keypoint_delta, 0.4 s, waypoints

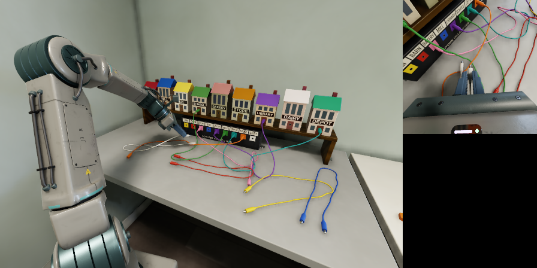R -79 347 737, 62 77 16, 24 0 -97, 10. Base. Camera 430, 0 43 90, 100 -1 0

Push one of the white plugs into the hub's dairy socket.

R595424469485500523489500547 B500500500
